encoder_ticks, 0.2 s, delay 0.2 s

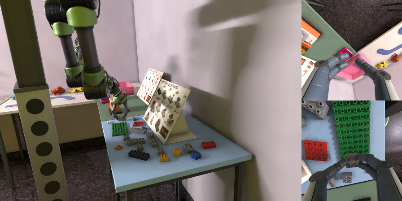R joints -64 11 79 -37 -86 -95, 335 166 59, -5 2 -100, -94 34 6, 25, tips 0 -21 144, 12 22 146, -12 22 146. L joints 59 7 133 -38 -94 -129, 244 647 364, 15 36 -92, -56 80 23, 15, tips 0 17 145, 12 -15 146, -12 -15 146. Torso joints 740. Base. Camera -111 -1032 492, 47 84 -26, 86 -50 -6
1322,2174,2951,1632,1064,965,25,0,-21,144,12,22,146,-12,22,146,2724,2131,3561,1615,975,581,15,0,17,145,12,-15,146,-12,-15,146,740,0,0,2048

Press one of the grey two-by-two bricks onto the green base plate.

1319,2182,2894,1617,1105,993,11,0,2,134,12,2,139,-12,2,139,2724,2131,3561,1615,975,581,15,0,17,145,12,-15,146,-12,-15,146,740,0,0,2048
